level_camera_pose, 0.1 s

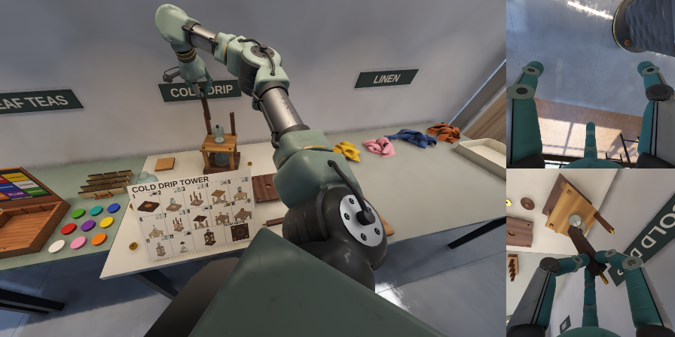R -205 244 700, 3 90 44, -10 -44 89, 13, tips 0 -10 143, 15 7 145, -15 7 145. L -354 322 -495, 0 100 0, 55 0 84, 142, tips 0 82 147, 71 -41 147, -71 -41 147. Base. Head -57 43. Camera 695, 0 69 73, 100 0 0
R449561425503590544490456589013t500500500i500500500m500500500 L412580126500600500555500584142t500500500i500500500m500500500 B500500500 E500500

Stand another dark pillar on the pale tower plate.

R439570422503590543505457590000t500500501i483498492m517498492 L411581126
